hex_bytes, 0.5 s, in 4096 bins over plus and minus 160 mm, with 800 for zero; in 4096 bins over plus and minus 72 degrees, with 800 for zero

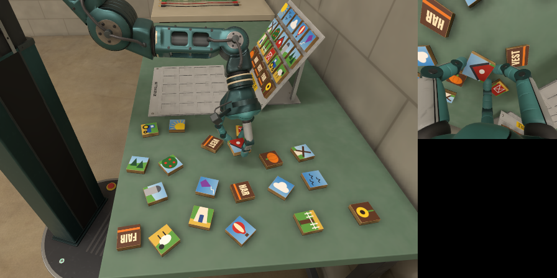R 82 499 520, 1 100 -3, -31 3 95, 44, tips 0 -51 153, 17 10 152, -17 10 152. Base. Camera 1378, 1 69 72, 100 -1 0

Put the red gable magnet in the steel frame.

818E5D7B57C97FF506CCE800800800800800800800800800800800800
